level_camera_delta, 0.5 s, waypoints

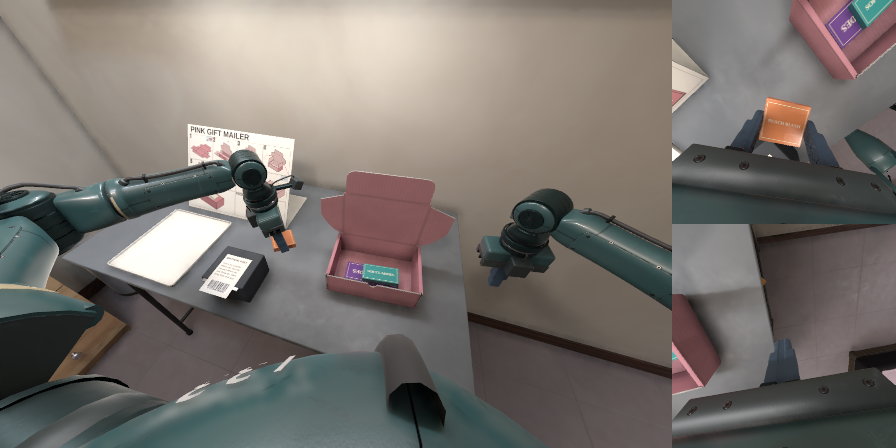R 366 452 282, 10 99 -2, 97 -11 -23, 0. L -141 430 390, 14 99 4, 35 -1 -94, 55. Base. Head 14 44. Camera 564, 0 69 72, 100 0 0

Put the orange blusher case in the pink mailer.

R500500500500500500501 L679517481500563493490 B500500500 E499500
